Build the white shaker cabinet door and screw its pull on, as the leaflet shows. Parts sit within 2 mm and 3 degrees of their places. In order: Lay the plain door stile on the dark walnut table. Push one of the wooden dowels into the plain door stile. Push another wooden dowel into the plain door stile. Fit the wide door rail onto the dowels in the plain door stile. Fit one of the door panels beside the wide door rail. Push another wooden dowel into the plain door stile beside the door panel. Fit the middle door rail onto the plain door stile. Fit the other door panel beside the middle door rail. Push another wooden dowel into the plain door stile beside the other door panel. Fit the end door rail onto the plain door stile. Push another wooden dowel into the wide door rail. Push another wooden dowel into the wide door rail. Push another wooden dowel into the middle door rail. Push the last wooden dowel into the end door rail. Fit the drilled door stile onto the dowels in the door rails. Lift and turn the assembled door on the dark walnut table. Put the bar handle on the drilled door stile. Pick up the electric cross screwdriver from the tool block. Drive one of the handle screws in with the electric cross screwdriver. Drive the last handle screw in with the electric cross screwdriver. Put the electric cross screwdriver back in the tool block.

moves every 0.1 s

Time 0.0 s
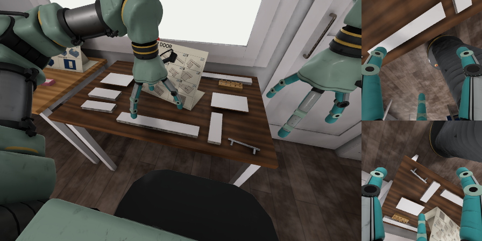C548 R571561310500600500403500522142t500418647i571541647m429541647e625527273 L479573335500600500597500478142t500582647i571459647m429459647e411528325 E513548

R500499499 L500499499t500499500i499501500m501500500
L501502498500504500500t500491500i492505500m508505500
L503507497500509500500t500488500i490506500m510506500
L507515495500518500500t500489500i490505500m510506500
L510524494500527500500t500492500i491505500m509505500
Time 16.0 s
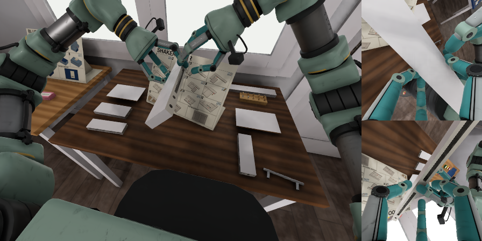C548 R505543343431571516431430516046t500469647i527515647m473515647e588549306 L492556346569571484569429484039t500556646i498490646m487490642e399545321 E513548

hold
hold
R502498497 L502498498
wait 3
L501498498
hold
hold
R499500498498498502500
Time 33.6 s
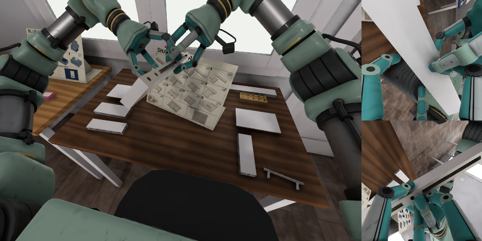C548 R494542339431564466439423480018t500475648i492506636m484499644e572537309 L488549341570559461567427510092t500554647i547473647m453473647e399545322 E513548

Rt501527487i496497497 Li496502500m504502500
Rt501527487i499488495m522482481 Li496502500m504502500
Rt501527487 Lt500499500i496502500m504503500
Rt501527487i498494496m522481480 Lt500503500i496502500m504503500
Rt501527487 Li496502500m504503500
Rt501527487i497496497 Li496503500m504502500
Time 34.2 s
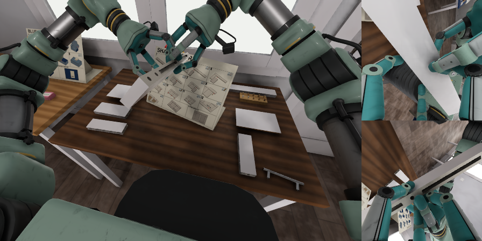C548 R494542339431564466439423480018t500475648i492505635m484498644e572537309 L488549341570560461567427510084t500555647i541476647m458476647e399545322 E513548

Rt501527487 Li496503500m504502500
Rt501527487i496496497 Li496503500m504502500
Rt501527487i496497496 Li495502500m505503500
Rt501527487i499489495m522482481 Li495502500m505503500
Rt501527487 Li495503500m505503500
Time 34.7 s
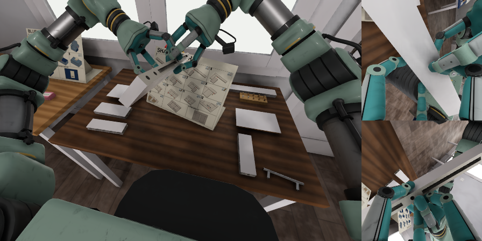C548 R494542339431564466439423480018t500475648i492506635m484498644e572537309 L488549341570560461567427510076t500556647i535479647m464479647e399545322 E513548

Rt501526487i498494496m522481480 Li495503500m505503500
Rt501527487 Li495503500m505503500
Rt501527487i497496496 Li499501500m505503500
Rt502527487 Lm505503499
Rt502526487i496496496 Lm505504499
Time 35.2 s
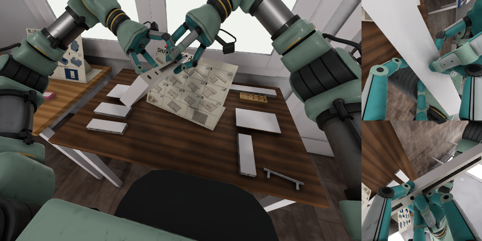C548 R494542339431564466439423480018t500475648i492506635m484498644e572537309 L488549341570560461567427510069t500556647i532481647m470482647e399545322 E513548

Rt502526487i496497497 Lm505504499
Rt502526487
Rt502526488i496497497 Lm505504500
Rt502526488i496498497
Rt502526487i499489496m522482481 Lm505504499
Rt502526487 Lm506505499
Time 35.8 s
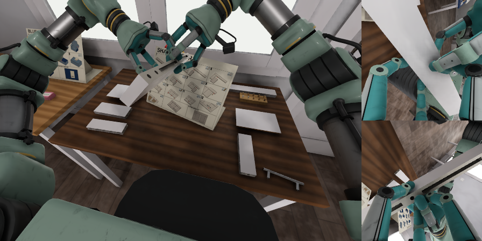C548 R494542339431564466439423480018t500475648i492506635m484498644e572537309 L488549341570560461567427510067t500556647i532481647m473483648e399545322 E513548

Rt502526487i499489496 Lm506505499
Rt502527487i497495496m522482480 Lt500499499i498502499m502503498
Rt502527487 Lt500492499i490506497m510508496
Rt502527487i496496496 Lt500483498i479512492m520514490
Rt502527488i496496497 Lt500475496i472517486m529519483
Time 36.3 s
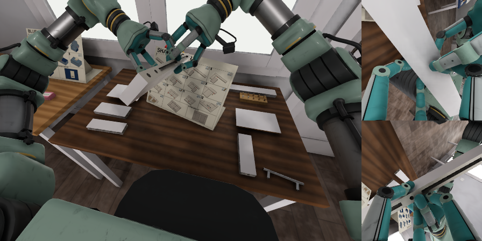C548 R494542339431564466439423479019t500475648i491505635m483498643e572537309 L488549341570560461567427510053t500552646i522484644m482484645e399545322 E513548

Rt502527488i496497497 Lt500474496m525519484
Rt502527487i499489496m522483481 Lt500470494i483517490m519521487
Rt502527488i498494496m523482481 Lt500469494i491517494m512521491
Rt502527488i497495496 Lt500472495i493518495m511522491
Rt502527488 Li494519494m510523490
